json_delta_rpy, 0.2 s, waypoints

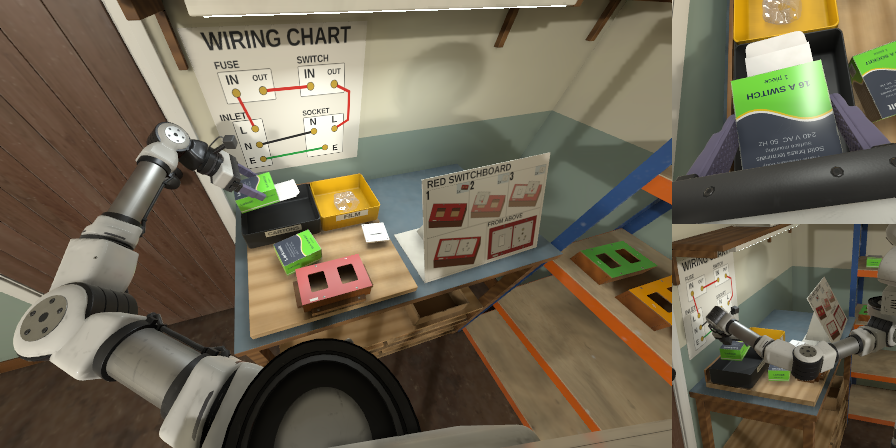R 794 157 192, 20 -63 -75, -96 -28 -1, 87. Base. Camera 249 -9 600, 67 -8 -74, -12 -99 0

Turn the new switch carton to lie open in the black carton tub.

{"arm": {"position": {"x": -2.9, "y": -0.3, "z": -0.9}, "rotation": {"roll": 1.0, "pitch": -0.2, "yaw": 7.0}, "grip": 0.73}, "base": {"forward": 0.1, "left": 0.0, "turn_left": 0.0}}
